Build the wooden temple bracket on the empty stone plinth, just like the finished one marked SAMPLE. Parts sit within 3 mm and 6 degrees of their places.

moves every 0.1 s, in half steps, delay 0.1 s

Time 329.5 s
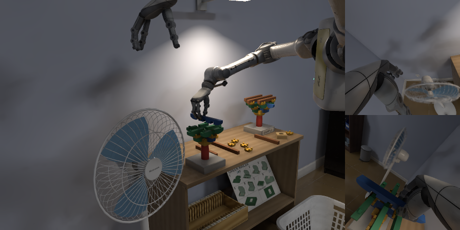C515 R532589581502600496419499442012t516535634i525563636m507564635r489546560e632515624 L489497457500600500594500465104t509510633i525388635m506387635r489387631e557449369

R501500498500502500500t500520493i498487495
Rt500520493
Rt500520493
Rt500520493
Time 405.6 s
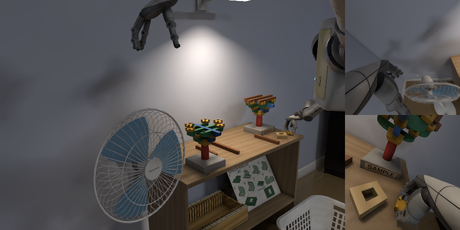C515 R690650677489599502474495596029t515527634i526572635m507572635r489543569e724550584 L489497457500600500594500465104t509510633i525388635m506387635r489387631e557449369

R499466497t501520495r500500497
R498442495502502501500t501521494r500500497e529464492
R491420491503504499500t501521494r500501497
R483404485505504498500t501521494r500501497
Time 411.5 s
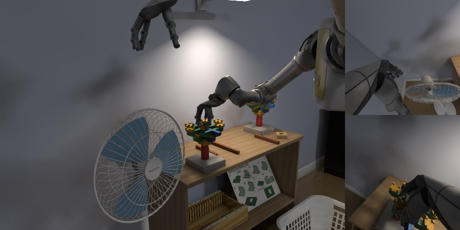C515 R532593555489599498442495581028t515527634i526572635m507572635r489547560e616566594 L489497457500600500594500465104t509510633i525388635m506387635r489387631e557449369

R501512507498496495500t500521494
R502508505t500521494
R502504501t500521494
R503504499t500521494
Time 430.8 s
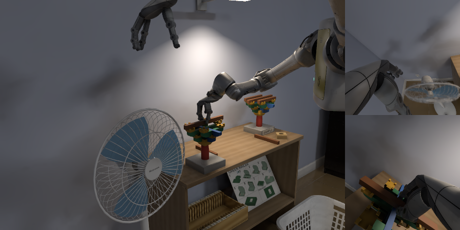C515 R535593576497600501440498580012t516534634i525563636m507563635r489546560e623550609 L489497457500600500594500465104t509510633i525388635m506387635r489387631e557449369

R503504499t500521493
Rt500521493
Rt500520493
Rt500520493
Rt500521493
Rt500521493
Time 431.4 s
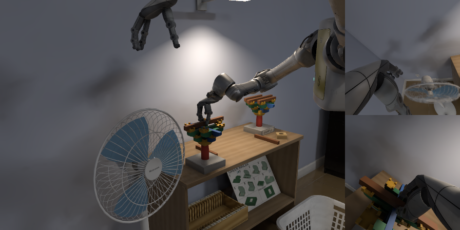C515 R536594576497600501441498581012t516534634i525563636m507563635r489546560e623551609 L489497457500600500594500465104t509510633i525388635m506387635r489387631e557449369

R502500501500504500500t500520493
R502500501500506500500t500520493
R503498499t500521493
R503498499500504500500t500521493
Rt500521493
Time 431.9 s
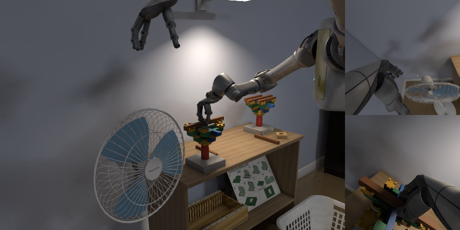C515 R536594576497600501443498582012t516534634i525563636m507564635r489546560e622551608 L489497457500600500594500465104t509510633i525388635m506387635r489387631e557449369

Rt500520493
Rt500520493
Rt500520493
Rt500520493
Rt500520493
Rt500516495i499491496m500493497
Rt500505499i500497499m500498499
Rt500499500i500501500m500501500
hold
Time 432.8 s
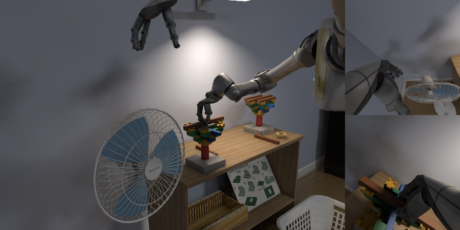C515 R536593576497600501444498583015t516533634i526564636m507564635r489546560e622552608 L489497457500600500594500465104t509510633i525388635m506387635r489387631e557449369

Ri499501500m500501500
Rt500499500m500501500
Rt500497500i500503500m500503500
Rt499493500i500508500m500507500r500499503
Rt499495500i500508500m500507500r500499506
Rt500498500r500499506
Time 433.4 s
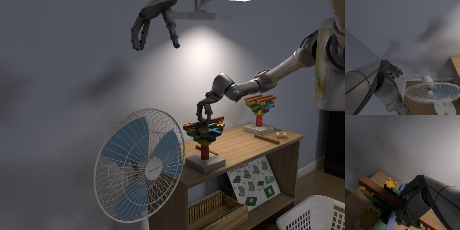C515 R536594576497600501444498583026t515528634i525570636m507570635r489546562e622552608 L489497457500600500594500465104t509510633i525388635m506387635r489387631e557449369

Rt500501500r500499506
Rr500499505
Rr500499504
R504488497
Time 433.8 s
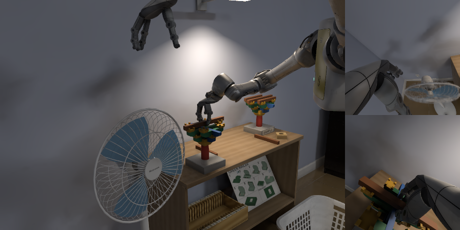C515 R536594576497600501444498583029t515528634i525573636m507573636r489544569e622552608 L489497457500600500594500465104t509510633i525388635m506387635r489387631e557449369

R504474496
R504454497500494500500
R503438504500486500500e496460521
R501422516500476500500
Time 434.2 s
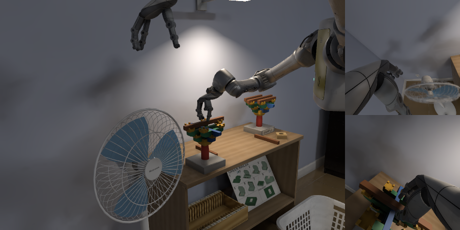C515 R536587575497600501442498581029t515528634i525573636m507573636r489544571e622550609 L489497457500600500594500465104t509510633i525388635m506387635r489387631e557449369

R499410529500468500500
R499416551501464498500
R498428571501464498500
R503446587498462499500
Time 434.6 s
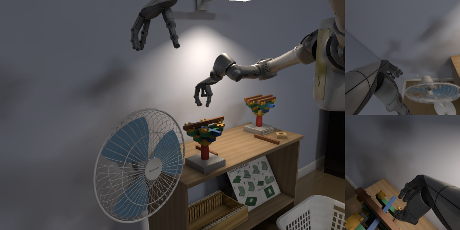C515 R535570583498600501425498566029t515528634i525573636m507573636r489544571e626536617 L489497457500600500594500465104t509510633i525388635m506387635r489387631e557449369

R508464596498462499500
R511492598500462500500e577444525
R510520592499464502500
R509554576498464499500
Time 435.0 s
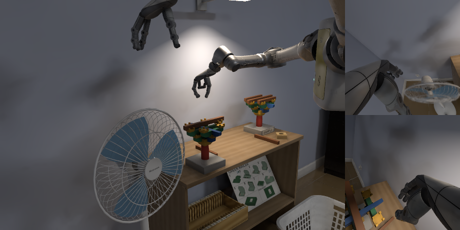C515 R536565603499600500409499542029t515528634i525573636m507573636r489544571e642522624 L489497457500600500594500465104t509510633i525388635m506387635r489387631e557449369

R507580557498464499500
R508596538500462500500
R512602524500462500500
R517604515500462500500
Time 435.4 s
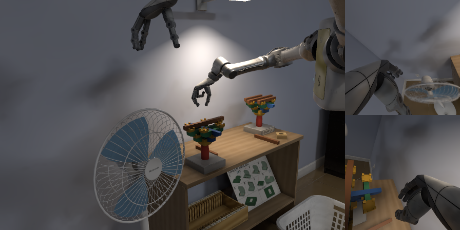C515 R537582614500600499401501516029t515528634i525573636m507573636r489544571e650522625 L489497457500600500594500465104t509510633i525388635m506387635r489387631e557449369

R519604512499464502500
R516602508499464502500
R514600507502464501500
R513600506502462501500
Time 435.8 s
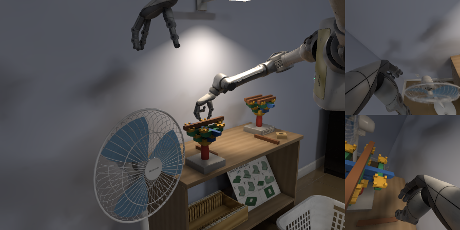C515 R540604617500600498401500489029t515528634i525573636m507573636r489544571e650528624 L489497457500600500594500465104t509510633i525388635m506387635r489387631e557449369

R510600503502462501500
R508598502502464501500
R508596502502464501500
R507588499502466501500
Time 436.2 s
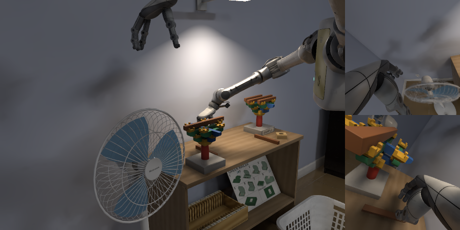C515 R542626618500600499407500462029t515528634i525573636m507573636r489544571e644535621 L489497457500600500594500465104t509510633i525388635m506387635r489387631e557449369

R504574497502472501500
R504558497502480501500
R504542497503486499500
R503522499503492499500
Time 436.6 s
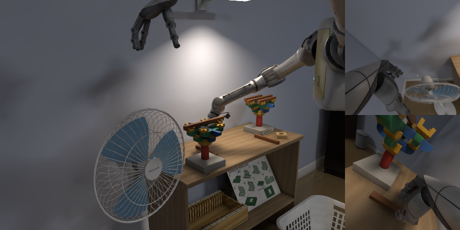C515 R543641618500600499416499446029t515528634i525573636m507573636r489544571e636546615 L489497457500600500594500465104t509510633i525388635m506387635r489387631e557449369

hold
hold
hold
hold
